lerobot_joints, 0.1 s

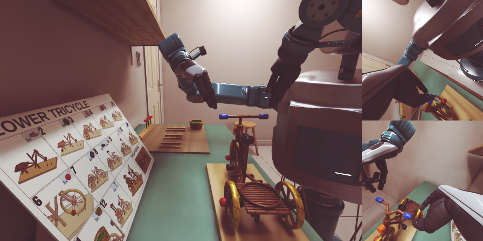R joints 111 57 -60 83 123 -87 -3, 542 -245 1050, -28 37 -88, 68 73 9, 15, tips 16 26 124, 15 67 125, 7 44 74. L joints 127 -3 -74 65 134 -88 -73, 433 -125 1052, 12 -20 -97, 85 53 0, 0, tips 15 -37 124, 16 -57 126, 6 -44 74. Torso joints 136. Base. Camera 923 10 1121, -69 -67 -25, -69 72 -1
{"right_j1.pos": 110.6, "right_j2.pos": 56.8, "right_j3.pos": -59.9, "right_j4.pos": 83.0, "right_j5.pos": 123.2, "right_j6.pos": -86.6, "right_j7.pos": -3.2, "right_grip.pos": 15, "right_thumb_x.pos": 15.6, "right_thumb_y.pos": 26.0, "right_thumb_z.pos": 124.3, "right_index_x.pos": 15.4, "right_index_y.pos": 67.5, "right_index_z.pos": 125.2, "right_middle_x.pos": 6.6, "right_middle_y.pos": 43.8, "right_middle_z.pos": 73.7, "left_j1.pos": 126.9, "left_j2.pos": -3.5, "left_j3.pos": -73.6, "left_j4.pos": 65.1, "left_j5.pos": 134.3, "left_j6.pos": -88.1, "left_j7.pos": -73.4, "left_grip.pos": 0, "left_thumb_x.pos": 15.4, "left_thumb_y.pos": -36.8, "left_thumb_z.pos": 124.2, "left_index_x.pos": 15.9, "left_index_y.pos": -56.5, "left_index_z.pos": 125.9, "left_middle_x.pos": 6.2, "left_middle_y.pos": -43.5, "left_middle_z.pos": 74.2, "t1.pos": 136.0, "forward.pos": 0.0, "left.pos": 0.0, "turn_left.pos": 0.0}

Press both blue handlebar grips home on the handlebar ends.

{"right_j1.pos": 115.3, "right_j2.pos": 55.6, "right_j3.pos": -61.9, "right_j4.pos": 87.9, "right_j5.pos": 116.5, "right_j6.pos": -88.2, "right_j7.pos": 1.8, "right_grip.pos": 15, "right_thumb_x.pos": 15.8, "right_thumb_y.pos": 25.9, "right_thumb_z.pos": 124.3, "right_index_x.pos": 14.9, "right_index_y.pos": 66.8, "right_index_z.pos": 125.1, "right_middle_x.pos": 6.5, "right_middle_y.pos": 44.4, "right_middle_z.pos": 73.4, "left_j1.pos": 127.9, "left_j2.pos": -3.8, "left_j3.pos": -74.7, "left_j4.pos": 64.6, "left_j5.pos": 135.7, "left_j6.pos": -88.1, "left_j7.pos": -74.6, "left_grip.pos": 0, "left_thumb_x.pos": 15.3, "left_thumb_y.pos": -36.9, "left_thumb_z.pos": 124.2, "left_index_x.pos": 15.4, "left_index_y.pos": -56.5, "left_index_z.pos": 125.3, "left_middle_x.pos": 6.2, "left_middle_y.pos": -43.6, "left_middle_z.pos": 73.6, "t1.pos": 135.7, "forward.pos": 0.0, "left.pos": 0.1, "turn_left.pos": 0.0}
